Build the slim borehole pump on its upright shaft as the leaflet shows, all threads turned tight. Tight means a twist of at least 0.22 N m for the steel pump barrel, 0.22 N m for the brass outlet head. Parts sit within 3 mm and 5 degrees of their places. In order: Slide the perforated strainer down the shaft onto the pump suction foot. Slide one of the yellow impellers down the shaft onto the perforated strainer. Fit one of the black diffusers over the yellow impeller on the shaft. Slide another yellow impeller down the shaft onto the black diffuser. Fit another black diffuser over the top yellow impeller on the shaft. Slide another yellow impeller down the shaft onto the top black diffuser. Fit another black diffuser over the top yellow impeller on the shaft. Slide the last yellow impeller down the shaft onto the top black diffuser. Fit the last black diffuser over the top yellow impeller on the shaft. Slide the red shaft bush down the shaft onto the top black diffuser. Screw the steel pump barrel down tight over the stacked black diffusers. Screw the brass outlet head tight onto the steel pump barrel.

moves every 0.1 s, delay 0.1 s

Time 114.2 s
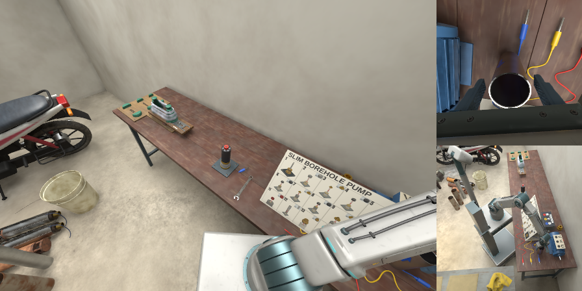C546 R676671278500600500460500409063e609555279

R500500500500500500460
R500500500500500500490
R500500500500500500490
R500500500500500500490
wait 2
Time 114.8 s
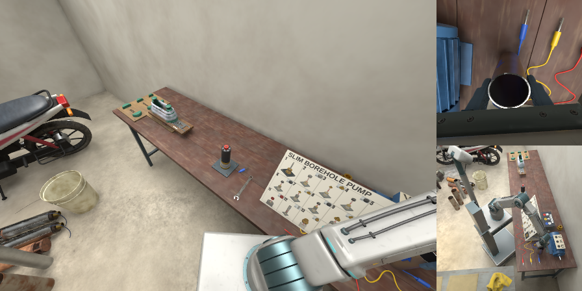C546 R676671278500600500460500409058e609555279

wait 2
R500487500
R497473499
R485462494500496499500
R469460489500493500500e468465483
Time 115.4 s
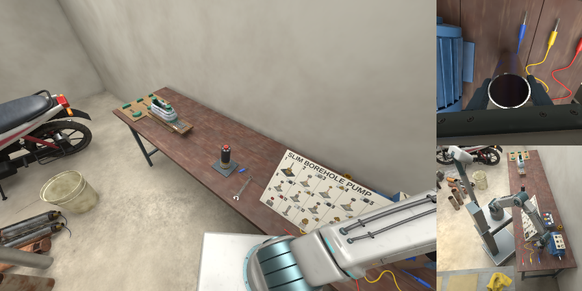C546 R675664277500600500460500408058e606552278

R458463488500490500500e462462478
R453468489500489500500e458464477
R449472494500488500500e456467482
R447474498500487500500e453471488
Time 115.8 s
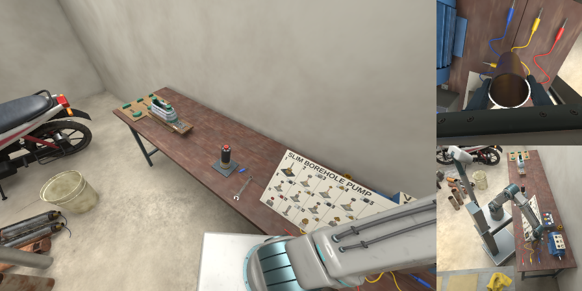C546 R658650273500600500474500404058e592537271

R447477505500486500500
R447480512500486501500
R448482520500486501500
R449485526500487501500
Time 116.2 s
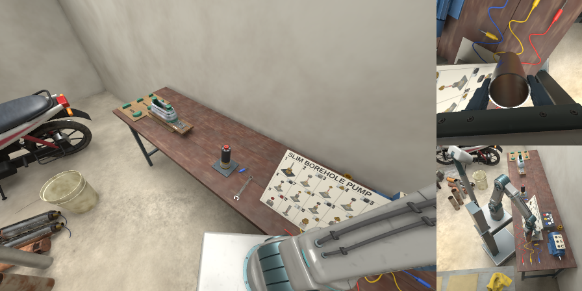C546 R636642276500600500493500400058e572526268

R451487530500487500500
R453488533500487500500
R455489535501487501500
R456491536501487501500
